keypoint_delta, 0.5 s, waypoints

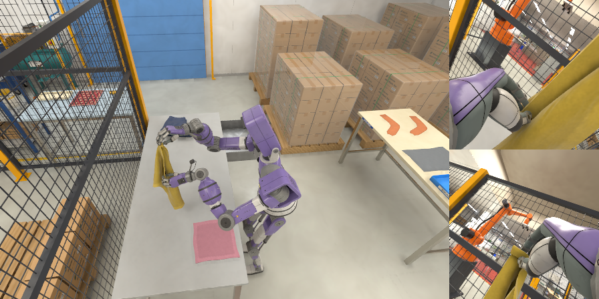R -325 807 922, -70 53 -48, -44 -85 -30, 0, tips 17 46 121, 21 60 126, 4 60 126, -12 53 122. L -335 1034 894, -76 34 55, 58 1 81, 7, tips 16 -38 121, 21 -59 124, 4 -62 124, -13 -60 122. Base. Camera 2262, 0 68 74, 100 -1 0

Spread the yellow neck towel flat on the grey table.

R500500500t502520490i499480492m501489495r500500500 L504502506497500495505500506t503476490i499517495m500511498r500504500
